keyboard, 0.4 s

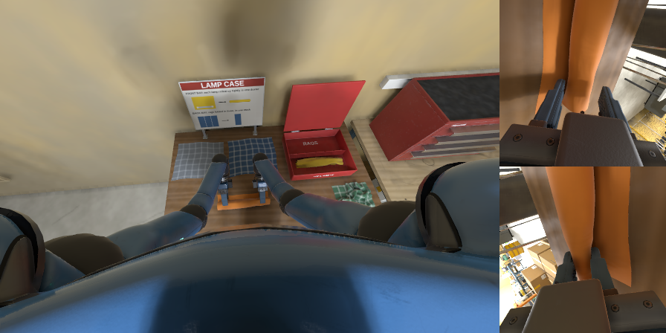R 68 888 252, 7 71 -70, -7 71 70, 24. L -130 874 245, 6 76 -64, 8 -64 -76, 51. Base. Head -6 63. Camera 919, 0 89 45, 100 0 0

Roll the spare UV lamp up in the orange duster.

R> x8 L> d1 r7 s5 i16 j1 z12
